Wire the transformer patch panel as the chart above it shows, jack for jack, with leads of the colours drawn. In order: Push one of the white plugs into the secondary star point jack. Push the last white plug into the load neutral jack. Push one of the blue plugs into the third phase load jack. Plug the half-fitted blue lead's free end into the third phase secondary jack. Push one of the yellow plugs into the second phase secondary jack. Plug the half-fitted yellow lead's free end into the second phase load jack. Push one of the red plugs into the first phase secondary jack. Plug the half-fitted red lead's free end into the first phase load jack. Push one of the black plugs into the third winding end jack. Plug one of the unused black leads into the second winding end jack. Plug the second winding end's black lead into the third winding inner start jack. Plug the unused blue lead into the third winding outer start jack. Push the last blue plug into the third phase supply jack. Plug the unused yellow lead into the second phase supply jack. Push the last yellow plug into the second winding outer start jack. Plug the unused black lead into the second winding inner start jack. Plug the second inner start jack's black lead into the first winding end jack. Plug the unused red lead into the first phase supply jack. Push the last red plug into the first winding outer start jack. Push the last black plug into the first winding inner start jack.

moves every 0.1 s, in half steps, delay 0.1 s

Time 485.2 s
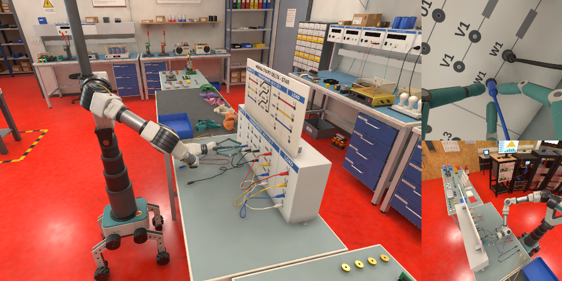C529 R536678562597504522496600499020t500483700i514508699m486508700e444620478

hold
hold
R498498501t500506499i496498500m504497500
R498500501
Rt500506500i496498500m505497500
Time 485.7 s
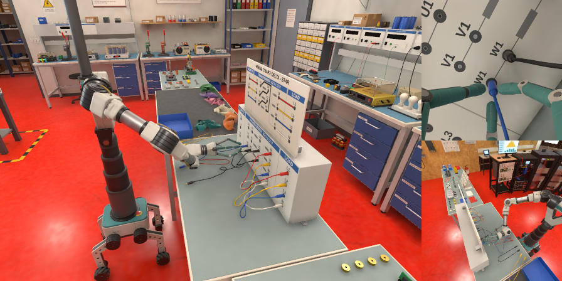C529 R536678562597503522497600499018t500485700i513508699m487508700e443621478

R498500501t500504500i496498500m505498500
R501496502t500505500i496498500m505498500
R505492503t500505500i496497500m505497500
R512490503t500501500i501500500m501500500
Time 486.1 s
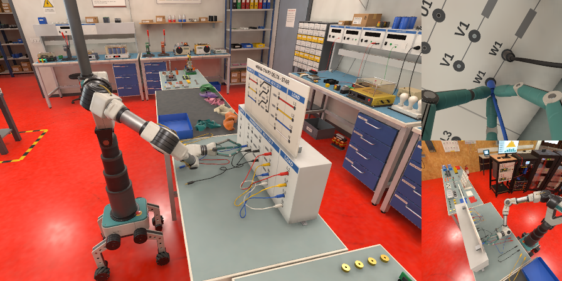C529 R536678562597503522497600499005t500493699i508505699m493504700e443621479

R516490504t500504498i494496497m507496497
R520492503t500509496i488493495m513493494
R522492503t500511496i483491494m516491493
R526490502t500511496
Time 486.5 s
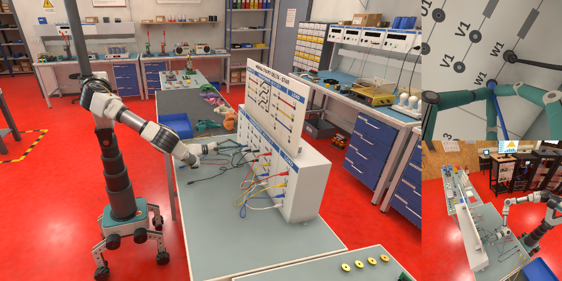C529 R538678562597504522497600499002t500495699i509505699m494504699e444620479

R528492503
R524492502
hold
hold
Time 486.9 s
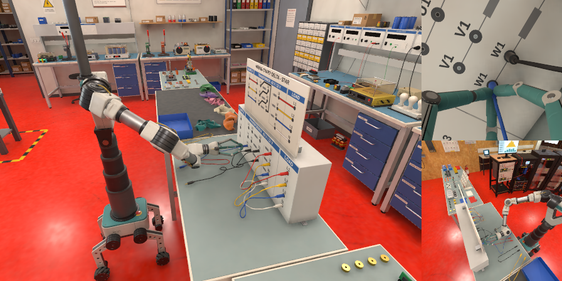C529 R539677562597504523496600499002t500495699i509504699m494504699e444620480

hold
R515492500t500508497i487493495m513493495
R503490497t500497499i497499498m503499498
R489488493500502500500t500486501i508505500m491506500
R473486491t500482501i512507501m487508501e497488481
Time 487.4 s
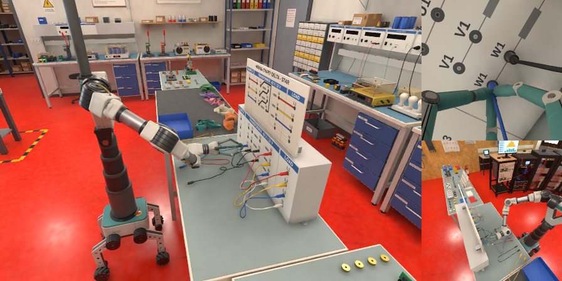C529 R539677562597504522496600499003t500494698i508504699m493504699e444620479

R451482490499500504500i512507501m487508501
R435474488498500510500i506503500m493504500
R421458485497500522500i501501500m498501500
R414442483498502534500
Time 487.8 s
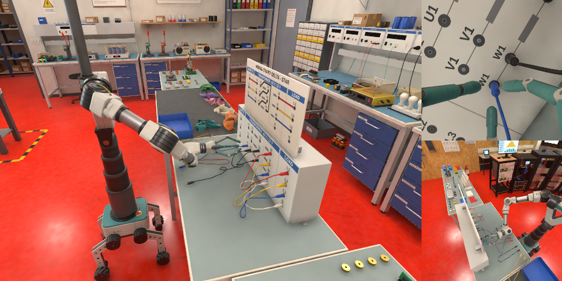C529 R533675561597506522494600499035t500477699i521512699m479512699e443618475

R413432485506508559500m501499500e483420421
R417432487515514580500e485406428
R425440494520522594500e496400451
R432456500521528596500e504406474
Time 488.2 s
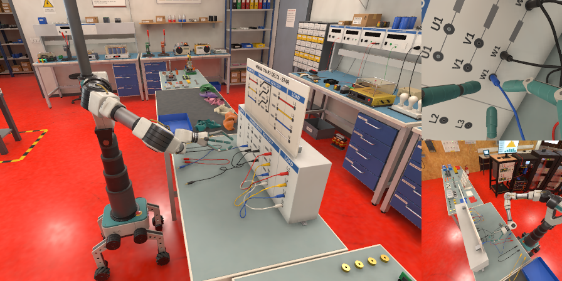C529 R520668557593533519466594502035t500476699i520512699m479512699e440607463

R438468501521534596500e515412500
R444476501519544596500e522434520
R444480501517554595500e527452533
R442484502518570593500
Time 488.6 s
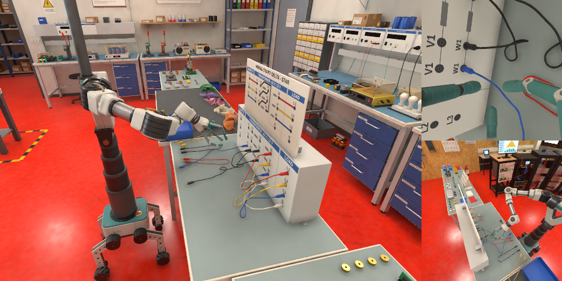C529 R509664556566574511426563523035t500476699i520512699m479512699e442593461

R441486504517586587500
R441490504514600578500
R442494502506610567500
R442498500498616557500e527480556
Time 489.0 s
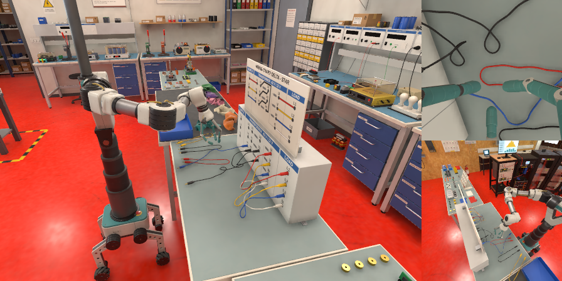C529 R498664555526597500424520562034t500476699i520512699m479512699e447588470

R445500499490618549500e524480553
R447502499484620541500e522484553
R449502500477622533500e517494546
R449506500468624527500e513498538
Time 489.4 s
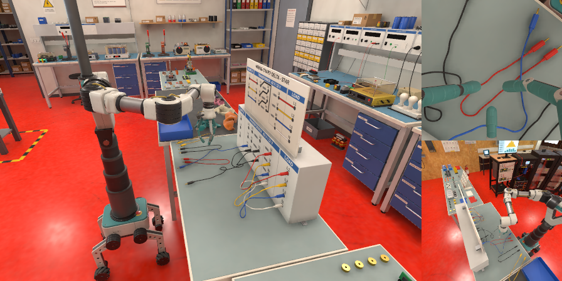C529 R488664554493599491475507597034t500476699i520512699m479512699e452585479

R449506498461622523500e513500538
R451506498456620518500e512500536
R451506498453616515500e508500527
R455506499452606509500e508500527
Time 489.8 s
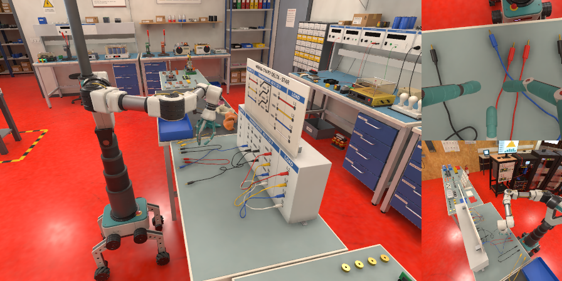C529 R478665553470594486540526588034t500476699i520512699m479512699e454585485

R461506499455592507500e505500520
R469504499462570505500
R478502499470552503500
R485500500
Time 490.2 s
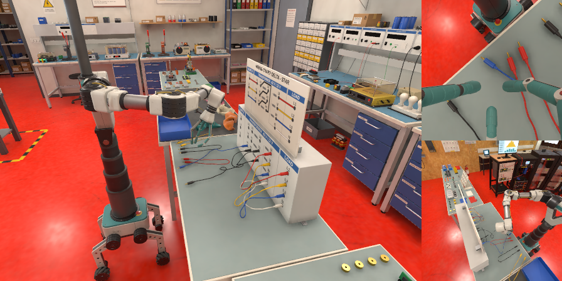C529 R471666553456588482576547546034t500476699i520512699m479512699e455584489

R492498500492516500500
R496498501
hold
hold
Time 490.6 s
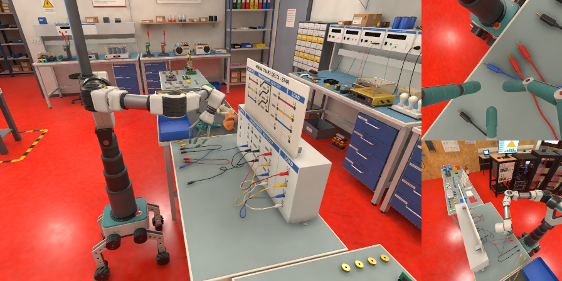C529 R469666552453587482581550532034t500476699i520512699m479512699e455584490

hold
R482518498500492500500t500504500i496498500m504498500
R467540494500484500500
R449564489498476501500t500504500i497498500m504498500
R441576487498472501500t500510497i488493496m513493496
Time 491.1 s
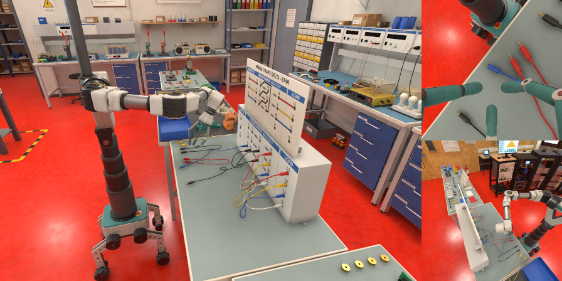C529 R467669552454586480580550534028t500480699i517510699m482510699e455585489

R439580489497470503500t500501500i499499500m501500500e498540501
R441580489499472504500e499540506
R447576489499476504500t500496502m494503502e497538503
R453574488500482502500e497536503
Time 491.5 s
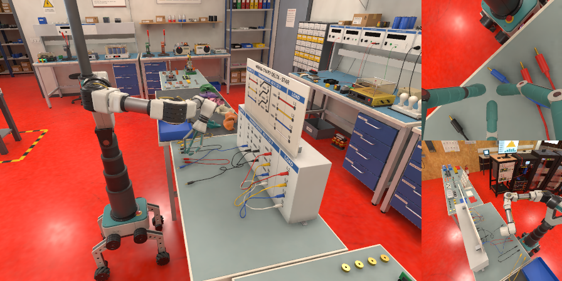C529 R458682549456585472572552546020t500483699i514508699m486508699e455592490

R466566489500488502500
R476560490
R485550494
R489542495
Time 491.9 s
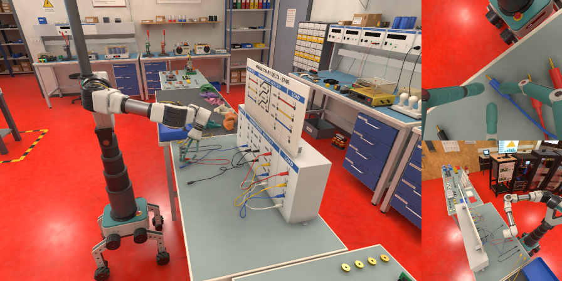C529 R453693547458585468567553551023t500482700i515509699m484509699e454597490

R494534499
R496526501500500498500
hold
R498506501
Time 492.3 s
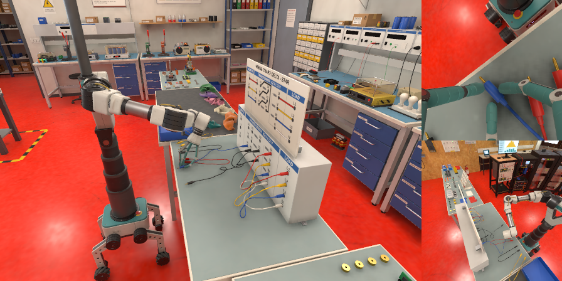C529 R451700546457585468567553551023t500482700i515509699m484509699e454601491

Ri501502501
Rm500502501
Rm499503501
Ri502504501
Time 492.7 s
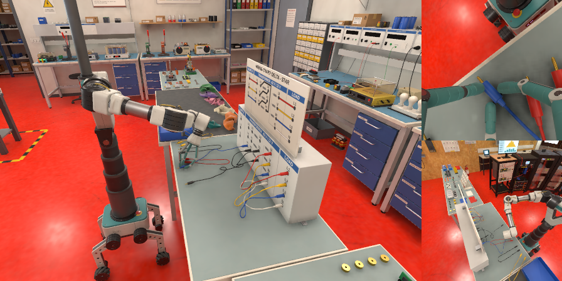C529 R452700546458585468568553552022t500482700i515507699m484507699e454601491

Rm499504501
Ri475487489m526487489
Ri474487489
Rm521490490
Rt500503499i479496492m520497492
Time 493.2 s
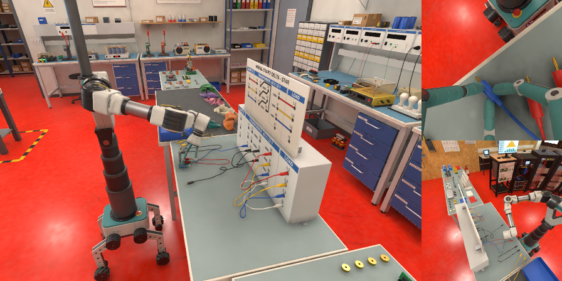C529 R451701546458585468567553551015t500480700i511501696m490500696e454601491

Ri479497492m520499493
Rt500503499
Rt500502500i479497492m519499493
Rt500501500
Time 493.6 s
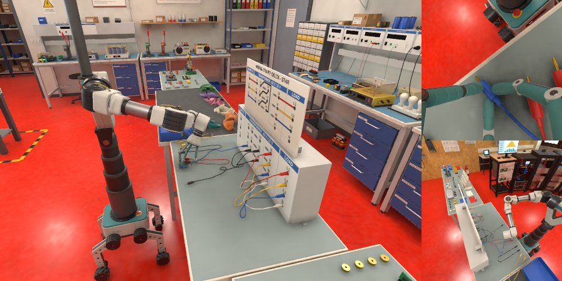C529 R451701546458585468567553551014t500480700i511501697m490501696e454601491

hold
hold
R501478502502498499500
R504458507505494495500
R515436516513484489500
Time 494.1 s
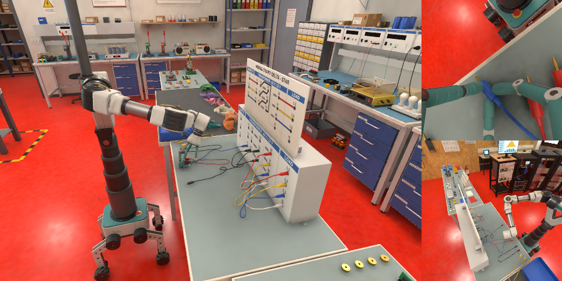C529 R452700546458585468567552552015t500480700i510501697m490501696e454601490

R527426525521474481500
R544422538531458468500e497448464
R560422550537442458500e495448464
R571428561540426448500e491454461
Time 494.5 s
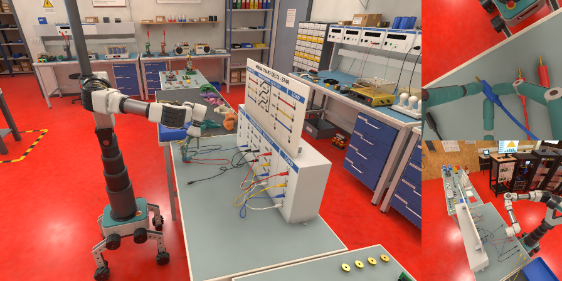C529 R458689551474593474563537569015t500480700i510501697m490501696e453595486

R580436567537414441500e489470462
R582448570529404441500e492482475
R582456570518398445500e495488486
R578466567502392449500e500484498
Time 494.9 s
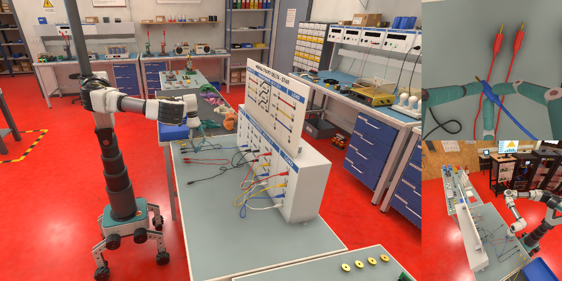C529 R474680562513599491528505596015t500480700i510501697m490501696e452588481

R577472564491390454500
R571480561479388460500
R570484559470388464500
R567488554461390466500e510472533
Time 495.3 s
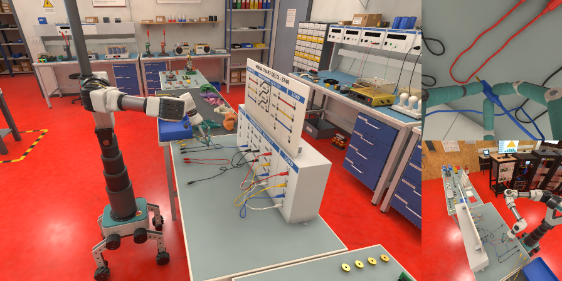C529 R489675574539592503468510594015t500480700i510501697m490501696e453586483

R566492551454392468500
R567494552450394469500
R572498551446396470500
R578500550445404472500
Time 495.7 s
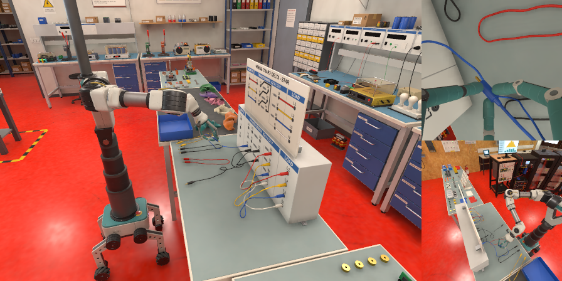C529 R501674582551585509426539554015t500480700i510501697m490501696e455581490

R581502547449414473500e510488552
R578504542458430477500e508502543
R573508537466444481500e507512539
R567510529475460485500
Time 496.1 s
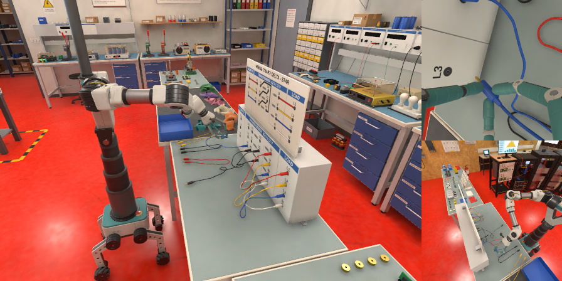C529 R515674590558580512419558503015t500480700i510501697m490501696e457578499

R560510523482474489500
R551510519491484494500
R544508515495492497500
R527506509
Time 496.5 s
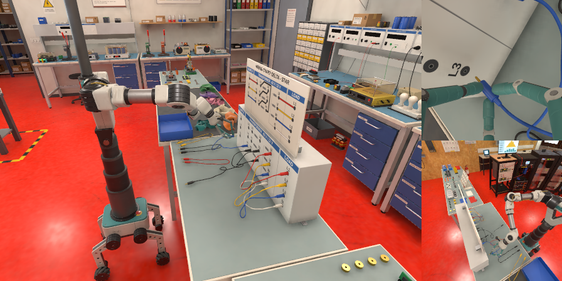C529 R525676594560579513423562484015t500480700i510501697m490501696e458579505

hold
R503498503
hold
hold
hold
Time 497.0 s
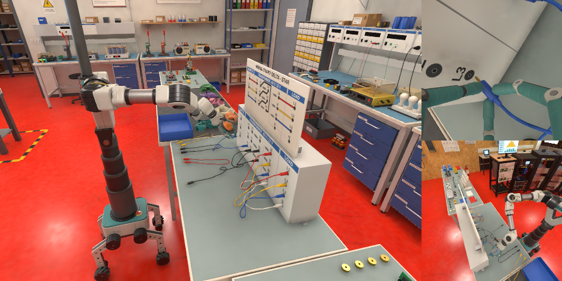C529 R528677595561578513423562483015t500480700i510501697m490501696e458580507

R500496500500488498500e499514479
R504496499501478496500e497524462
R509498498501480496500
R510498500
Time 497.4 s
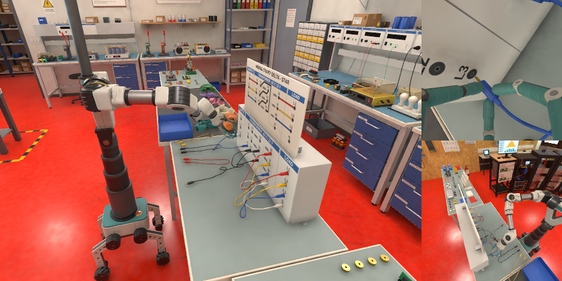C529 R529677595560578517425563478015t500480700i510501697m490501696e458581505

R512496503500494498500
R511496505
R513496505
R516494504
